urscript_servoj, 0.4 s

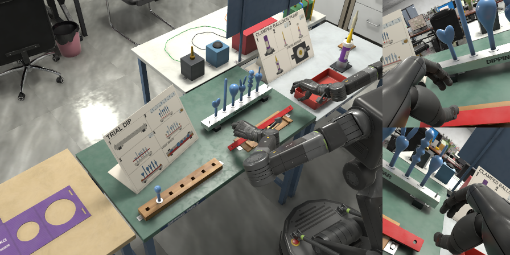R joints 70 33 -99 118 -4 -70 96, 483 -14 105, 46 19 -87, 85 19 49, 34, tips 15 23 124, 23 71 126, 6 72 125, -10 40 66, -21 39 60. L joints 31 78 -68 126 -17 -58 122, 438 346 72, 52 -10 -85, -79 -44 -42, 34, tips 15 -22 124, 24 -71 125, 6 -71 125, -10 -40 66, -22 -39 59. Torso joints 310. Base. Camera -556 1127 1376, 62 -32 -71, -48 -87 -3
servoj([1.2180, 0.5688, -1.7274, 2.0515, -0.0767, -1.2173, 1.6775]) # right
rq_move(165) # right
set_thumb([0.015, 0.023, 0.124]) # right
set_index([0.023, 0.071, 0.126]) # right
set_middle([0.006, 0.072, 0.125]) # right
set_ring([-0.010, 0.040, 0.066]) # right
set_little([-0.021, 0.039, 0.060]) # right
servoj([0.5361, 1.3541, -1.1821, 2.1915, -0.2935, -1.0139, 2.1267]) # left
rq_move(165) # left
set_thumb([0.015, -0.022, 0.124]) # left
set_index([0.024, -0.071, 0.125]) # left
set_middle([0.006, -0.071, 0.125]) # left
set_ring([-0.010, -0.040, 0.066]) # left
set_little([-0.022, -0.039, 0.059]) # left
set_torso([0.310])
set_base([0.000, 0.000, 0.0000])

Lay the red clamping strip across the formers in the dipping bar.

servoj([1.1779, 0.5216, -1.7144, 1.9814, 0.0208, -1.1971, 1.6699]) # right
rq_move(166) # right
set_thumb([0.015, 0.023, 0.125]) # right
set_little([-0.021, 0.039, 0.059]) # right
servoj([0.5051, 1.5892, -1.2011, 2.1521, -0.3182, -0.6642, 2.0490]) # left
rq_move(164) # left
set_index([0.024, -0.072, 0.125]) # left
set_little([-0.021, -0.039, 0.060]) # left
set_base([0.000, 0.000, 0.0003])
